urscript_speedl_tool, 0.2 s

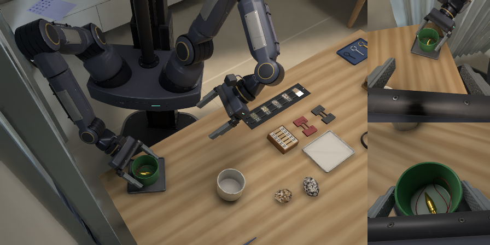R -145 974 526, 74 59 -34, -41 0 -91, 105. L 53 771 585, -74 64 -21, -27 0 96, 110. Camera 1018, -2 80 60, 100 2 0

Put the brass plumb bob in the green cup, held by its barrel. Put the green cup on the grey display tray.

speedl(in_tool([0.000, 0.000, 0.000, 0.00, 0.00, 0.00]), a=5) # right
rq_move(1) # right
speedl(in_tool([0.000, 0.000, 0.000, 0.00, 0.00, 0.00]), a=5) # left
rq_move(1) # left
